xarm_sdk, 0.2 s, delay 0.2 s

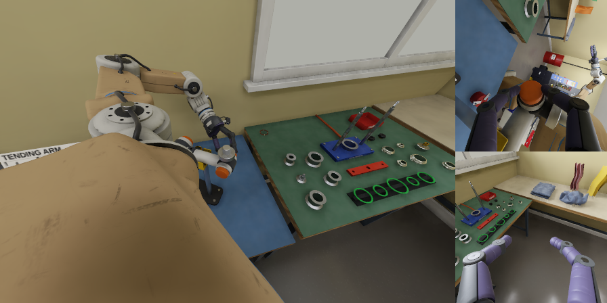R 530 -340 448, 85 15 -51, 17 -99 0, 66, tips 0 -42 146, 0 41 147. L 248 379 266, 8 -89 -44, 32 -39 86, 33, tips 0 25 146, 0 -25 146. Base. Head 60 47. Camera 57 70 663, 34 59 -73, 87 -50 0
right.set_servo_cartesian([529.7, -339.6, 447.6, -180.0, -59.2, 9.9])
right.set_gripper_position(446)
right.move_thumb(0.0, -41.7, 146.1)
right.move_index(0.0, 41.1, 146.8)
left.set_servo_cartesian([247.7, 379.0, 265.8, 117.2, 14.9, 12.9])
left.set_gripper_position(222)
left.move_thumb(0.0, 24.5, 145.5)
left.move_index(0.0, -25.1, 146.4)
base.move(0.0, 0.0, 0.0)
head.move(59.9, 46.9)

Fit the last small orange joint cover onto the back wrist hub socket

right.set_servo_cartesian([529.3, -339.8, 447.7, -179.7, -59.2, 9.7])
right.set_gripper_position(448)
right.move_thumb(0.0, -42.3, 146.1)
right.move_index(0.0, 41.3, 146.8)
left.set_servo_cartesian([242.8, 375.9, 265.9, 117.0, 14.9, 12.8])
left.set_gripper_position(121)
left.move_thumb(0.0, 8.8, 139.7)
left.move_index(0.0, -3.5, 139.4)
head.move(59.8, 46.9)
